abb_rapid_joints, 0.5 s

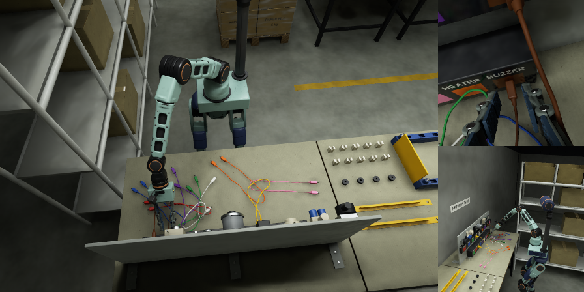R joints 34 45 7 92 62 17 -88, 682 -264 80, 64 1 -77, 1 -100 0, 34. Torso joints 376. Base. Camera 993 -42 1164, -53 2 -85, 9 100 -3
MoveAbsJ [33.9,45.4,6.5,91.9,62.1,16.7,-87.8], vmax, fine, tool0;
g_MoveTo 33.9;
Set_torso [375.9];
Set_base [0.0,0.0,0.0];

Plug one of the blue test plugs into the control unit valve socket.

MoveAbsJ [28.7,31.4,-4.1,100.5,51.3,25.3,-73.1], vmax, fine, tool0;
Set_base [0.2,0.0,0.0];
